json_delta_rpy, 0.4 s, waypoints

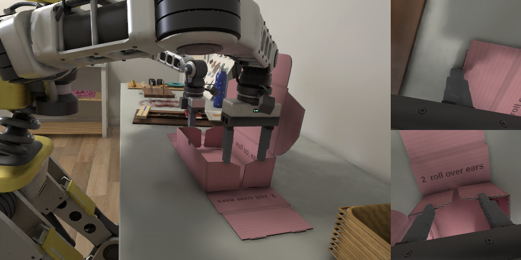R 444 -173 865, -1 0 -100, -99 -14 1, 73. L 404 235 792, 0 1 -100, 13 -99 -1, 0. Base. Camera 215 -724 1098, 20 93 -30, 98 -18 8

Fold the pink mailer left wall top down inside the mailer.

{"right": {"position": {"x": -2.2, "y": -1.5, "z": -15.0}, "rotation": {"roll": -0.2, "pitch": 1.1, "yaw": 0.1}, "grip": 0.69}, "left": {"position": {"x": 1.9, "y": -7.6, "z": 16.4}, "rotation": {"roll": -13.9, "pitch": -2.1, "yaw": -0.1}}, "base": {"forward": -0.1, "left": -0.1, "turn_left": 0.0}}
